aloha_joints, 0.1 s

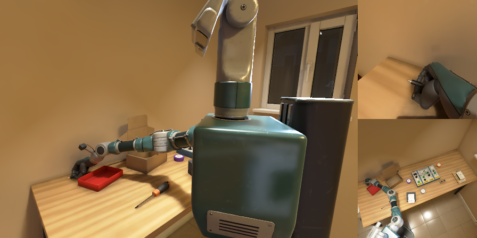R joints 66 36 -71 42 81 -32 36, 788 -280 -4, 23 49 -84, 91 -42 0, 0, tips 18 36 105, 19 57 106, 6 44 71, -10 40 63, -21 39 57. Torso joints 667. Base. Camera 65 381 453, 25 -95 -16, -96 -26 2
[1.159, 0.621, -1.231, 0.736, 1.422, -0.554, 0.620, 0.00, 0.018, 0.036, 0.105, 0.019, 0.057, 0.106, 0.006, 0.044, 0.071, -0.010, 0.040, 0.063, -0.021, 0.039, 0.057, 0.667, 0.000, 0.000, 0.000]

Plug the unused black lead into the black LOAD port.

[1.159, 0.627, -1.232, 0.748, 1.420, -0.560, 0.633, 0.00, 0.020, 0.051, 0.096, 0.022, 0.043, 0.098, 0.006, 0.044, 0.068, -0.010, 0.040, 0.060, -0.020, 0.039, 0.055, 0.667, 0.000, 0.000, 0.000]
